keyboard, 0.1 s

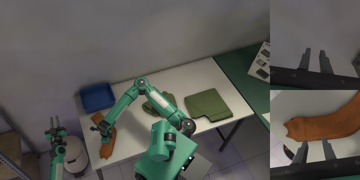R -200 1562 720, 1 100 1, 8 -1 100, 34. L -491 1264 730, -24 -17 95, -97 9 -23, 22. Base. Camera 1650, -1 80 60, 100 1 0

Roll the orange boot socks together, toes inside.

R> a7 f15 s11 e1
